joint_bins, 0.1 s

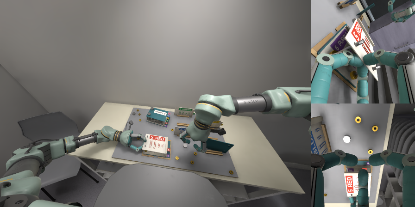R joints 100 34 -107 128 -117 91 95, 378 -126 152, 0 0 -100, -87 50 0, 21, tips 0 -19 133, 17 9 133, -16 10 132. L joints 36 52 -71 92 -38 58 -132, 397 109 63, -1 -99 -12, -1 -12 99, 0, tips 0 9 132, 4 -5 132, -6 -5 133. Torso joints 366. Base. Camera 109 13 628, 74 11 -67, 15 -99 0

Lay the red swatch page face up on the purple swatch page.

128 128 128 128 128 128 128 38 128 128 128 128 128 128 128 128 128 130 129 126 129 126 125 132 30 128 128 128 128 128 128 128 128 128 128 128 128 128
